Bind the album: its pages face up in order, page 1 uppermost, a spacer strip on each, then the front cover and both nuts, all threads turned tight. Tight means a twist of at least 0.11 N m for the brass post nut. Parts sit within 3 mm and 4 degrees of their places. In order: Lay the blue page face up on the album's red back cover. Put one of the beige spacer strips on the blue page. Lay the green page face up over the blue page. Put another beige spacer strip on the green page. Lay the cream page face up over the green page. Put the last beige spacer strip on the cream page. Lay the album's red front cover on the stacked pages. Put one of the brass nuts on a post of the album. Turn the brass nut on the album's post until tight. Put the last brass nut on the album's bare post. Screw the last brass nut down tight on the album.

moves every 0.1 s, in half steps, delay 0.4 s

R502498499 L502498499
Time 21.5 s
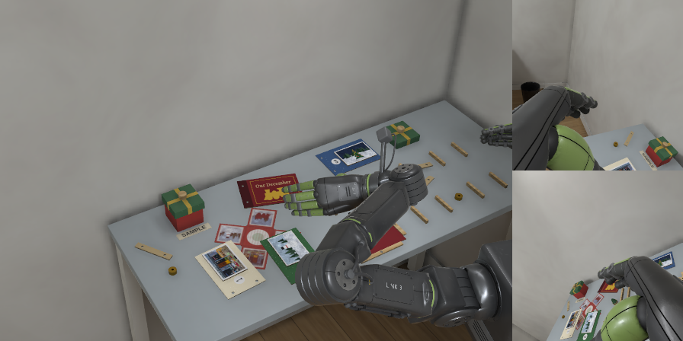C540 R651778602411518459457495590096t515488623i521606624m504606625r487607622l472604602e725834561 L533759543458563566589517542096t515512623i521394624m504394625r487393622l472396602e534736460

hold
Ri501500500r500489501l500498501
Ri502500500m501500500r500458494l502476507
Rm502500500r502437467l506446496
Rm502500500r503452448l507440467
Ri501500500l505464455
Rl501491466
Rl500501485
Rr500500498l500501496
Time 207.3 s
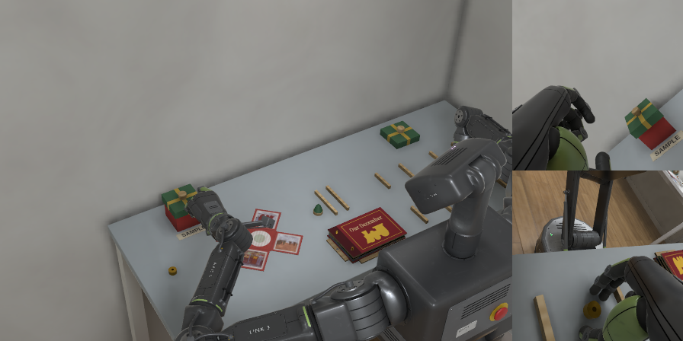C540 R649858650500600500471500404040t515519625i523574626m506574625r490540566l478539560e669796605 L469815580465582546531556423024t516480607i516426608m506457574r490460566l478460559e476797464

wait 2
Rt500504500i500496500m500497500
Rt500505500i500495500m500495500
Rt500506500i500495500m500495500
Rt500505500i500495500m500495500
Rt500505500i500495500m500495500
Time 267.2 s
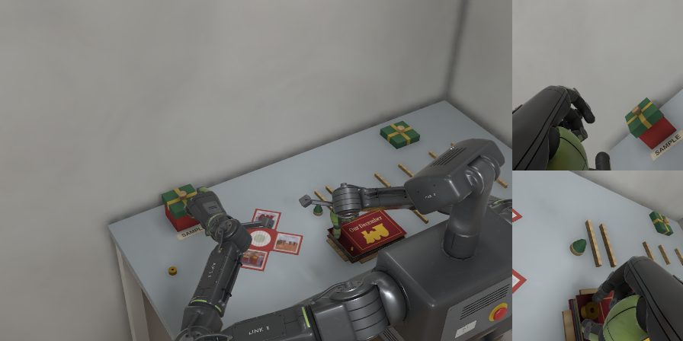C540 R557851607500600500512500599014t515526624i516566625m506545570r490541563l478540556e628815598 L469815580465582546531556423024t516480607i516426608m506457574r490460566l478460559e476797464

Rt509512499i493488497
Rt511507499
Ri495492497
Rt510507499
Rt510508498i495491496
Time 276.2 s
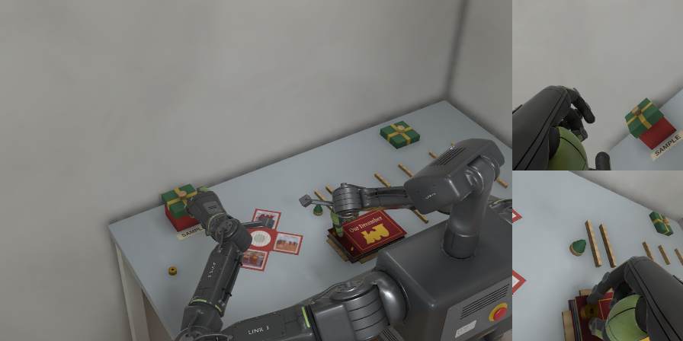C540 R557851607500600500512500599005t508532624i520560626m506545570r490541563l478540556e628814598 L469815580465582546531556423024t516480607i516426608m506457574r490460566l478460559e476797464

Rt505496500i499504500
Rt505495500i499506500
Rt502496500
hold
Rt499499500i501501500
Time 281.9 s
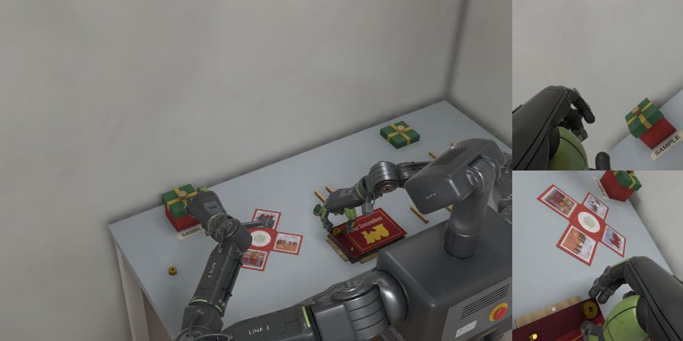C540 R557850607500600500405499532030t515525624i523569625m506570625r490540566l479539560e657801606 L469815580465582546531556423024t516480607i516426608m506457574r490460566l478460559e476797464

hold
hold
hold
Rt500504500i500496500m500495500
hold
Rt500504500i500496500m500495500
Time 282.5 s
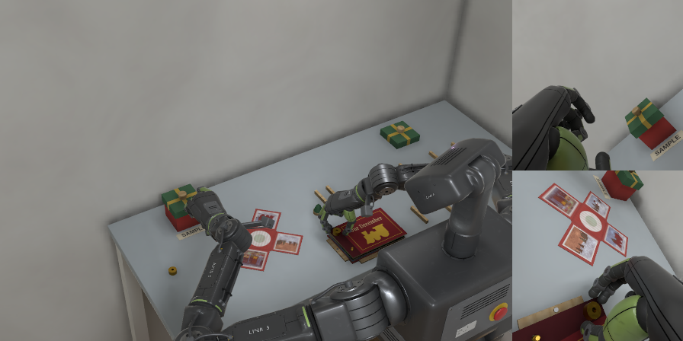C540 R557851607500600500405500532030t515525624i523569625m506570625r490540566l479539560e656802606 L469815580465582546531556423024t516480607i516426608m506457574r490460566l478460559e476797464

Rt500504500i500496500m500495500
Ri500496500m500495500
Rt500503500i500496500m500495500
Rt500498500i500496500m500499499
Rt500501500i500500501m500498499
R504500499t500509498i499497499m500495498r500500499l500500499
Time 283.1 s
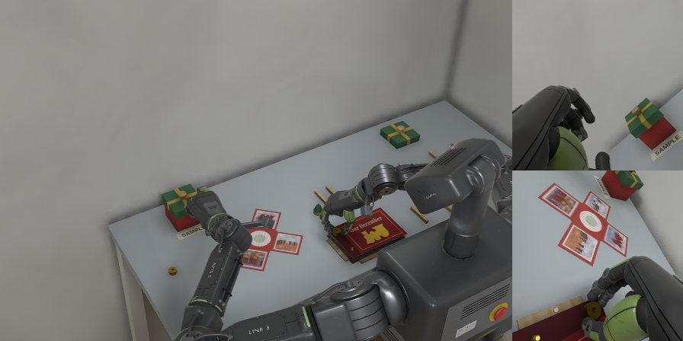C540 R557851607500600500405500532018t515530624i524563625m506562626r490540566l479539560e656802606 L469815580465582546531556423024t516480607i516426608m506457574r490460566l478460559e476797464

Rt501518494i499493497m499491496r500500497l501500497
Rt502523492i498489496m499488495
Rr500500497l501500497
Rm500488495r500500497
Rr500500497l500500498
Rr500500497l500500498
R502498501498504499500
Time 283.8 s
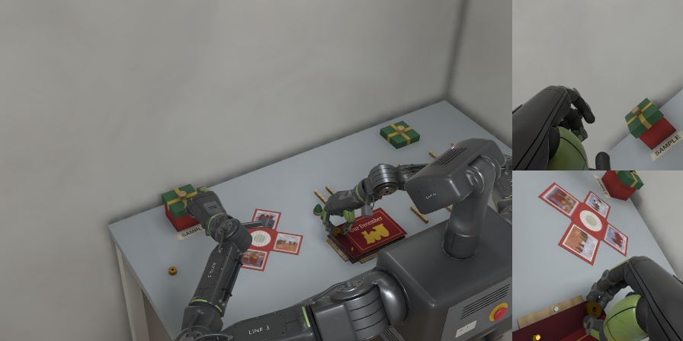C540 R557851607500600500405499532014t515532624i523561625m506560625r490540563l479539557e657802605 L469815580465582546531556423024t516480607i516426608m506457574r490460566l478460559e476797464

R502498501498520499500r500501497l500501498
R502498499500536500500
R502498499502544499500
R502498499501546498500r499501499l500501498
R502498499500546500500t504514496i500495498m499490496
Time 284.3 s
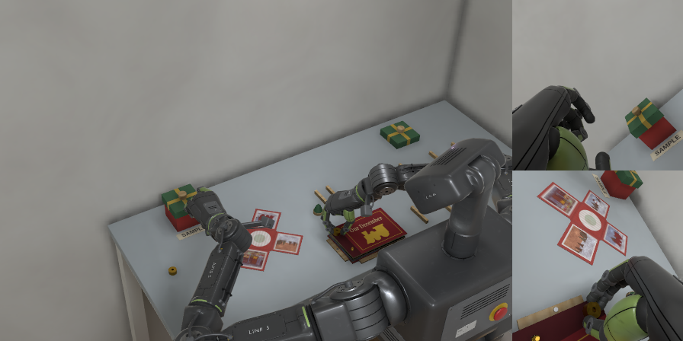C540 R557851607500600499408500538014t515532624i523560625m507560625r490540559l479540554e656803605 L469815580465582546531556423024t516480607i516426608m506457574r490460566l478460559e476797464

R502498499500546500500t505517495m498488495r500501499
R504498501500546500500t506519494i499495498m498486494r500502499l500501499
R502498499500542500500t506521492i498494497m499485493e465506498
R502498499502526501500i498492497m500487494
Rt505518494i498493498
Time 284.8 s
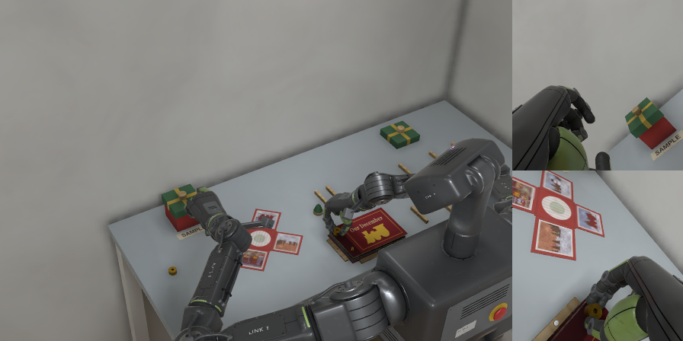C540 R557851607500600500431500573013t513532624i524558624m507562626r490541557l478541551e650807604 L469815580465582546531556423024t516480607i516426608m506457574r490460566l478460559e476797464

Rt506520493i498492498
Ri498492497
R502498499498504499500t507520493
R502498499498520499500
R502498499500536500500
R502498499500544500500
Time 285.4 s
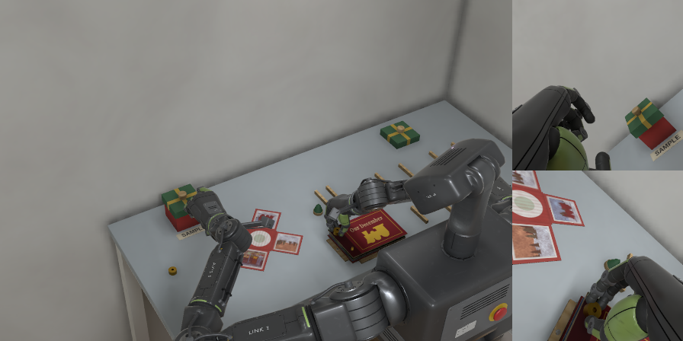C540 R557851607500600501447499585012t513533624i524559625m506561626r490543556l478542551e646808604 L469815580465582546531556423024t516480607i516426608m506457574r490460566l478460559e476797464

R502498499500546500500
R502498499501546498500
R502498499501544498500
R502498499500544500500
R502498499500542500500e462506487
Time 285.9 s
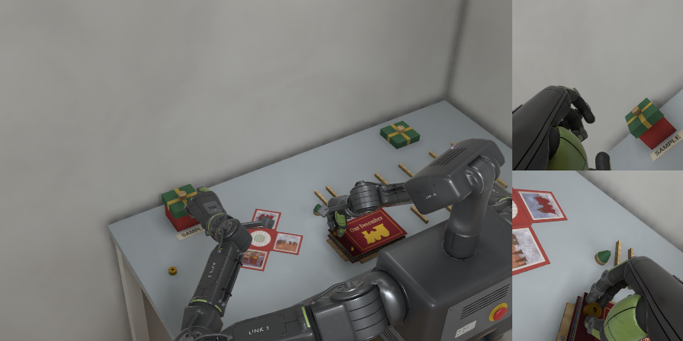C540 R557851607500600500471500596012t513533624i524559624m506561625r490543556l478542551e640811603 L469815580465582546531556423024t516480607i516426608m506457574r490460566l478460559e476797464

R502496499500528500500t509520493m499486493
hold
R504498499
hold
Rt506515495i498494498m501490496
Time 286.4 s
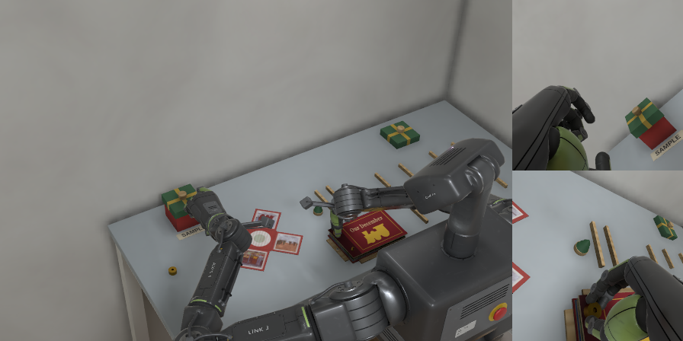C540 R557852607500600500510500599012t513533624i524559624m506561626r490543556l478542551e629814599 L469815580465582546531556423024t516480607i516426608m506457574r490460566l478460559e476797464

Rt502505499i499498500m500497499
Rt500499500i500501500m500501500
Rt500497500i500503500m499503500
Rt500495500i500504500m500505500
Rt501493500i500508500m501508500r500498504l501498503
Ri500509500m501506500r500499504l500499503
Ri500504500m501503500r500498507l501498505
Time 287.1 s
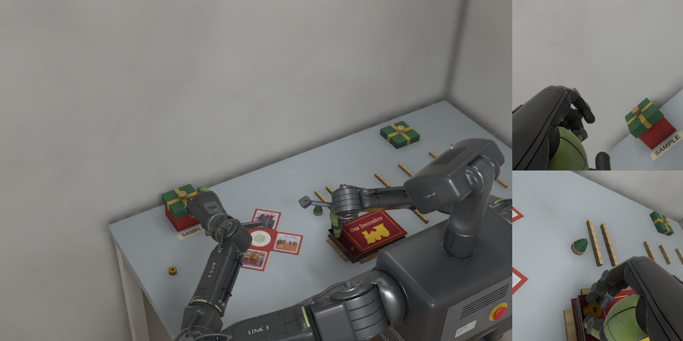C540 R557851607500600500512500599015t514532624i524561625m505562626r490543556l478542551e628814599 L469815580465582546531556423024t516480607i516426608m506457574r490460566l478460559e476797464

Rl500499503
Rr500500503
Rr500500502l500500502
Rr500500502
hold
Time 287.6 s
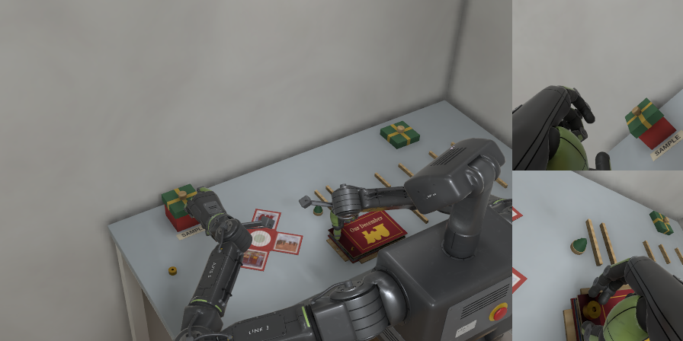C540 R557852607500600500512500599030t515524624i524570625m506569625r490541562l478540555e628814599 L469815580465582546531556423024t516480607i516426608m506457574r490460566l478460559e476797464

R502494499t500495501i500505501m501505500r500500501l501500502
R502474499e495480509
R502454501i500504500m500504500e491464516
R502452501e493456519
R502460499e493456517
R504476499e497468512
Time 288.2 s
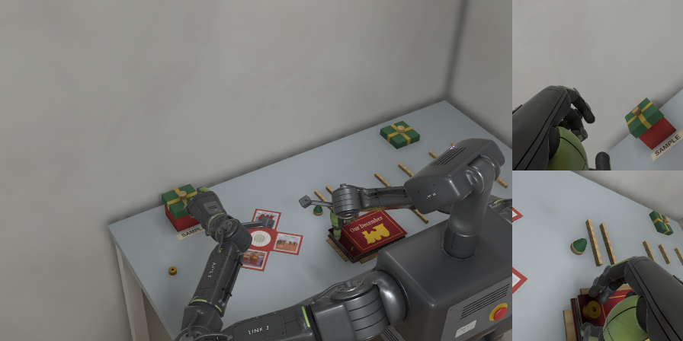C540 R557849607500600500512500599038t515521625i524573626m507573625r490540566l479539559e628812599 L469815580465582546531556423024t516480607i516426608m506457574r490460566l478460559e476797464

Re499490504
hold
hold
hold
Lt500502504i500497506m500500504
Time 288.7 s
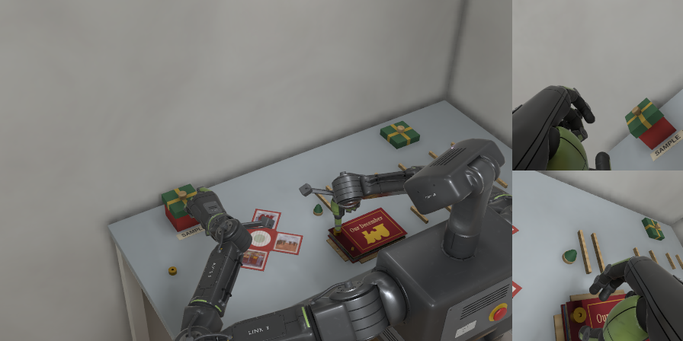C540 R557841607500600500512500599040t514519625i524575625m506575626r490540566l479540559e627804603 L469815580465582546531556423024t516480607i516426608m506457574r490460566l478460559e476797464

Lt501510512i501487514m499498520
Lt502520516i503477515m498478541
Lt498526511i506476509m500445543
Lt499521504i506484502m501448527
Lt499510500m502466508
Lt499504499i502499500m501484500
hold
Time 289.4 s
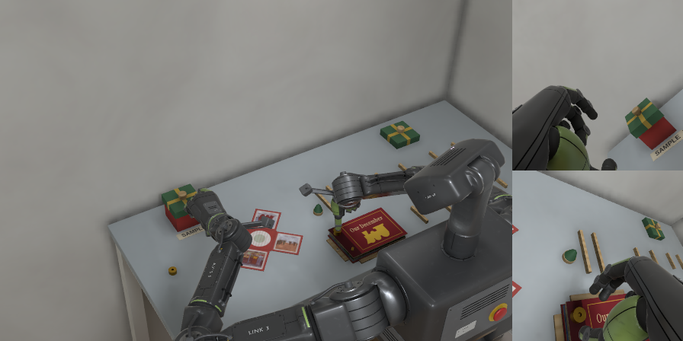C540 R557842607500600500512500599040t514519625i524575625m506575626r490540566l479540559e627804603 L469815580465582546531556423056t518496622i518405624m505445609r490460566l478460559e476797464

hold
R511490512506494502500e516480511 L494508498497498495500t499490501i500505501m500505499
R524480526512488503500e538460521 L486520498493494490500t500483502i500514501m500511500
R540470543515480504500e563440529 L475532499486490483500t500485501i500514501m500512500
R551464554519474506500e584442526 L467542499481486478500t500488500i500511500m500512500
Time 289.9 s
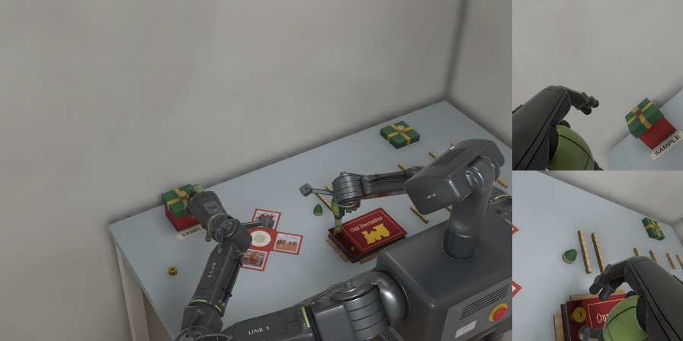C540 R557842607500600500512500599040t514519625i524575625m506575626r490540566l479540559e627804603 L469815580465582546531556423096t515512623i524394624m506395626r490460566l478460559e476797464

R555460562523472507500e595456517 L459548497479484477500t500489500i500510500m500512500
R555460562524470505500 L459552497478484477500t500487500i500510500m500512500
R554460559524470503500 L457550496478484477500t500495500i500511500m500512500
R554460559524470503500 L457550496478484477500t500497500i500504500m500505500
R556460560526472503500 L457550496478484477500t500498500i500505500m500505500
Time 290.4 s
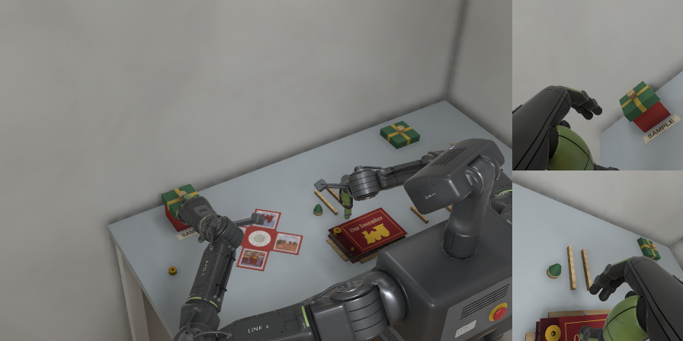C540 R565835617496599513496487599040t514519625i524575625m506575626r490540566l479540559e645791609 L462824579474591533545541421066t515492625i524412626m506410625r490460566l478460559e476798468

R556462560527472501500 L459550497477484479500t500497500
R553462561525472499500 L468544497480486484500t500498500m500502500
R553462561526474497500 L478536498485490487500t500491499i500506499m500505499r500500498l501500499
R554462559528476498500 L488520499t500499500i500501500m500501500r500500501l501500500
R549466554525476499500 L497504497498498499500t500501500i500499500r500500501
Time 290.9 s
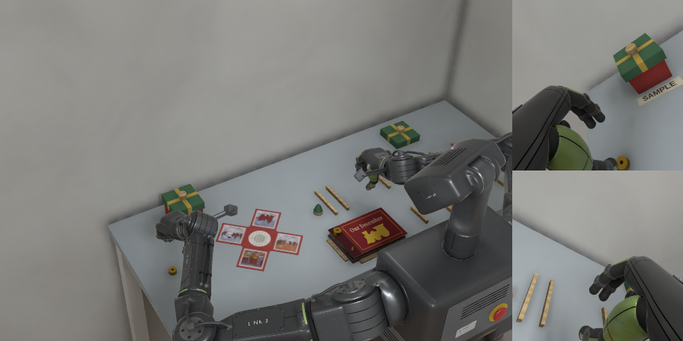C540 R578825633488594532472466590040t514519625i524575625m506575626r490540566l479540559e668787607 L452838577491599512561515422046t515484625i524423626m506423625r490460566l478460559e476800476

R537474538519482499500
R523482521511490499500
R509492511504496499500
R501496502502498501500
hold
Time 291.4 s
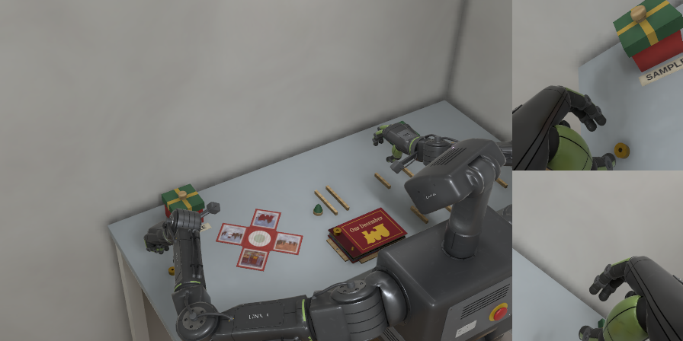C540 R593815651479584551450446568040t514519625i524575625m506575626r490540566l479540559e692783596 L447846576500600500568500427038t515480624i524426626m506426625r490460566l479461559e477801483

hold
hold
L501498498
hold
hold
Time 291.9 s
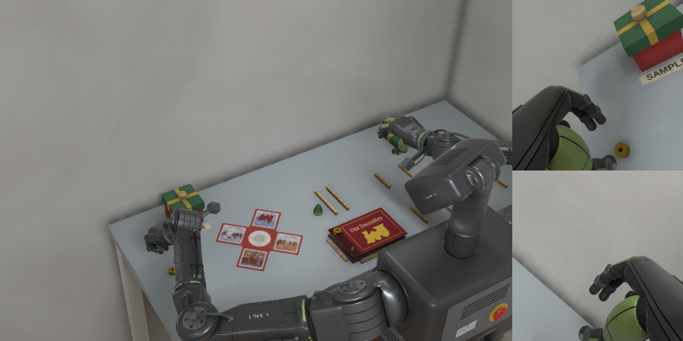C540 R594813654478582553448444564040t514519625i524575625m506575626r490540566l479540559e693783595 L447846576500600500568500427040t515481625i524426626m506426625r490460566l479460559e477801483

R499498498
hold
R501498498
hold
L502506499
L506522495
L506534493
L506540495
L503532497
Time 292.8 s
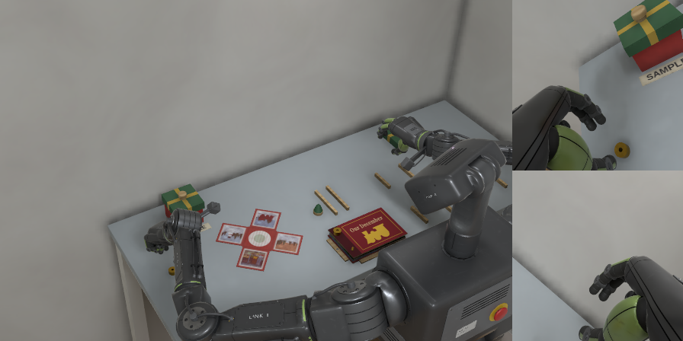C540 R594813653478582553448444564040t514519625i524575625m506575626r490540566l479540559e693783595 L447846576500600500568500427040t515481625i524426626m506426625r490460566l479460559e477801483

L503514497
hold
hold
L501498498
L499500498
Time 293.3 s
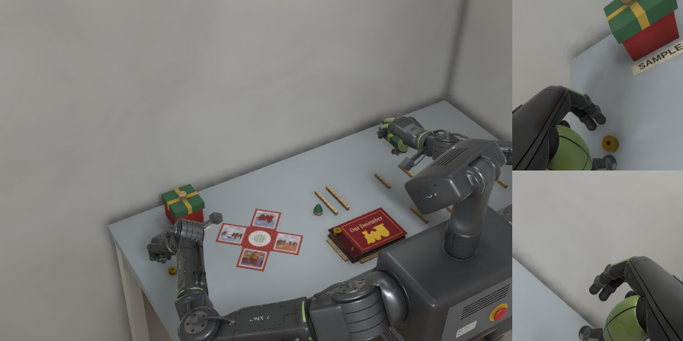C540 R594813653478582553448444564040t514519625i524575625m506575626r490540566l479540559e693783595 L448855576500600500568500426040t515481625i524426626m506426625r490460566l479460559e478804482

L498504499
L498506499
L501508498
L501508498
L501508498
L501508498
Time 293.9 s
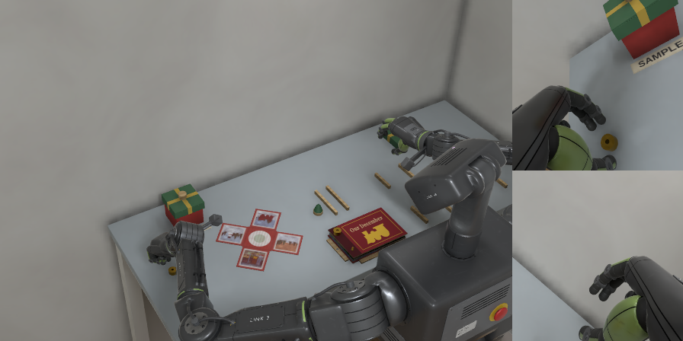C540 R594813653478582553448444564040t514519625i524575625m506575626r490540566l479540559e693783595 L448856576500600500568500427040t515481625i524426626m506426625r490460566l479460559e478805482

L501506498
L502504499
L502504499
L502504499
L501498498
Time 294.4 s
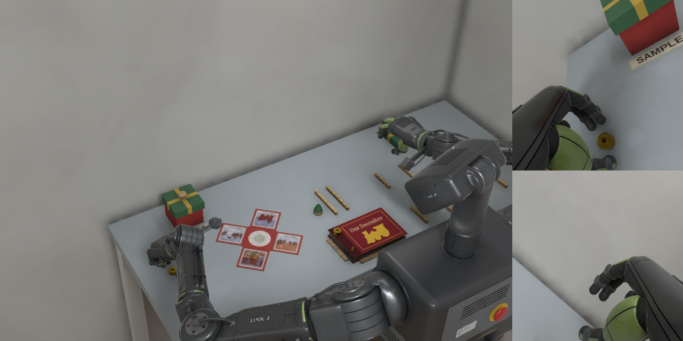C540 R594813653478582553448444564040t514519625i524575625m506575626r490540566l479540559e693783595 L448859576500600500568500427040t515481625i524426626m506426625r490460566l479460559e478806482

hold
hold
hold
hold
hold
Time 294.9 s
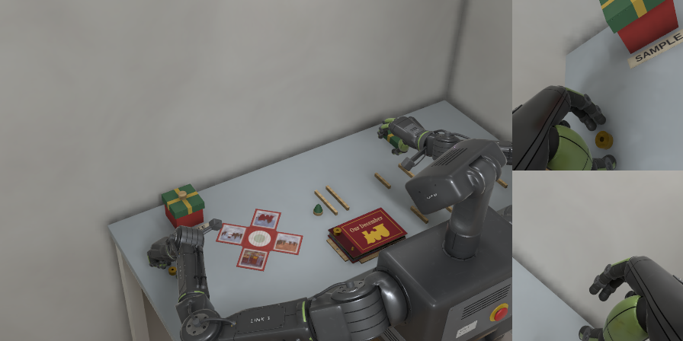C540 R594813654478582553448444564040t514519625i524575625m506575626r490540566l479540559e693783595 L448859575500600500568500427040t515481624i524426626m506426625r490460566l479460559e478806482

Lt500495500i500506500m500505500
hold
Lt500495500i500506500m500505500
Lt500495500i500506500m500505500
Lt500495500i500506500m500505500
Lt500495500i500506500m500505500
Lt500495500i500506500m500505500
Lt500495500i500506500m500505500
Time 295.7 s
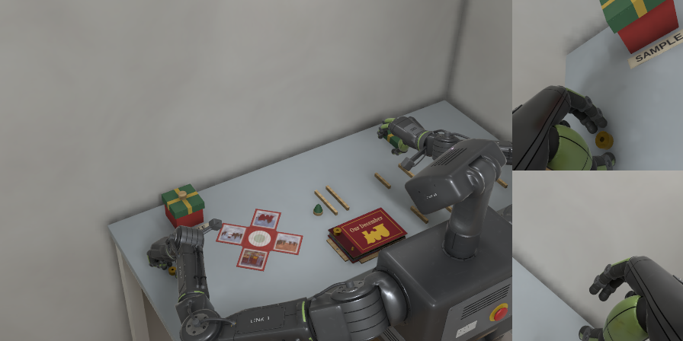C540 R594813653478582553448444564040t514519625i524575625m506575626r490540566l479540559e693783595 L448859575500600500568500427029t515476625i524432626m506432625r490460566l479460559e478806482

Lt500494500i500507500m500505500
Lt500499499i500501499m500505500
Lt500496499i499504499m500501500
Lt501489497i499506498m500502498r500500499l500500499
Lt501484496i498508497m500504497r500500497l500500497
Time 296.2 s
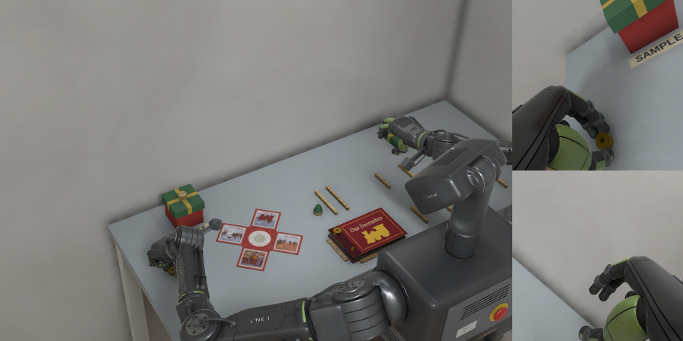C540 R594813653478582553448444564040t514519625i524575625m506575626r490540566l479540559e693783595 L448859575500600500568500427016t515471625i524441626m506440626r490460566l479460559e478806482

Lt502482495i498509497m500506497
Lr500500497l501500497
Li498510497r500500497
Lt502488497i498508497m500505498r500500497l500500498
Lr500500497l500500498
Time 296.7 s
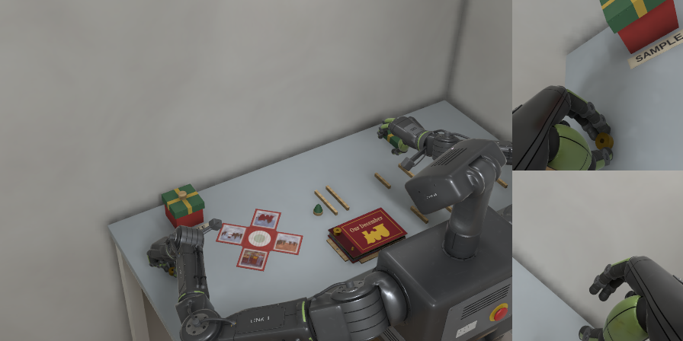C540 R594813653478582553448444564040t514519625i524575625m506575626r490540566l479540559e693783595 L448859576500600500568500427013t514470625i524442626m506441625r490460564l479460557e478806482

Lt503488497r500500497l500500498
L501496498r500499497l500499498
L502492499
L502486499
L501480498r499499499l500499499
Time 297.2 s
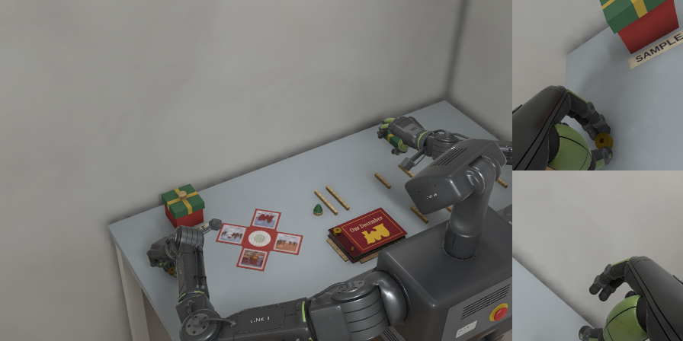C540 R594813654478582553448444564040t514519625i524575625m506575626r490540566l479540559e693783595 L448859576500600500568500427013t514470625i524442626m507441625r490460560l479460554e478806482

L501470498
L500456500
L512446501498496499500r500499499
L541446503498490499500
L571458506500486500500
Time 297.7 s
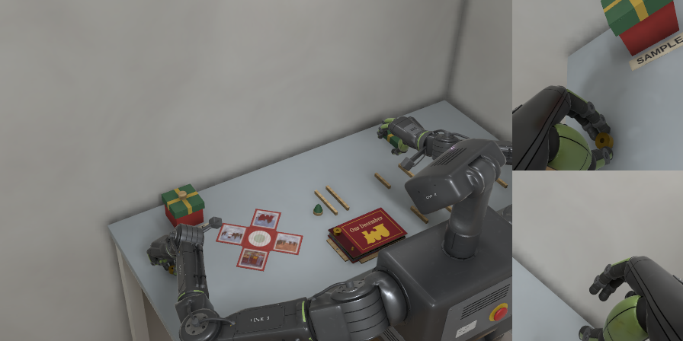C540 R594813653478582553448444564040t514519625i524575625m506575626r490540566l479540559e693783595 L448856575500600500568500427013t515470625i524442626m507441625r490459557l478459552e478805482

L591478508500480500500t502486496m499505498r500499499l500500499
L604494509500476500500t503484496i498509497
L608500508498476499500t503483495i498510497m499506498e513518541
L606498508498476499500e517518551
L605498510501476498500i498511496m500506497e522520561
